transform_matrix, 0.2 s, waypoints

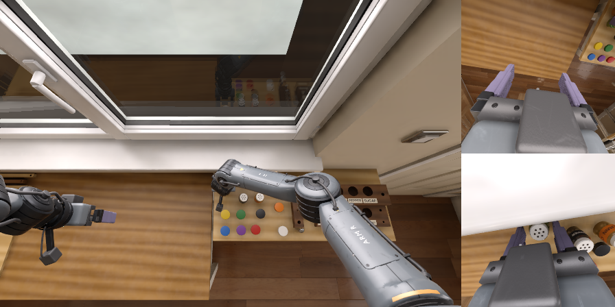R 411 29 60, 17 0 -99, 1 -100 0, 57. L 253 388 386, 0 0 -100, 0 -100 0, 94. Base. Head 0 69. Camera 216 0 986, 36 0 -93, 0 -100 0
right matrix: 0.986 0.008 0.165 0.411 0.008 -1.000 -0.001 0.029 0.165 0.002 -0.986 0.060; gripper: 0.057
left matrix: 1.000 0.000 -0.001 0.253 0.000 -1.000 0.001 0.388 -0.001 -0.001 -1.000 0.386; gripper: 0.094
base: 0.000 0.000 0.000
head: 0.002 1.200

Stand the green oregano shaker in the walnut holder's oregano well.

right matrix: 0.986 0.008 0.169 0.412 0.008 -1.000 0.001 0.028 0.169 0.000 -0.986 0.044
left matrix: 1.000 0.000 0.000 0.254 0.000 -1.000 0.000 0.388 0.000 0.000 -1.000 0.386
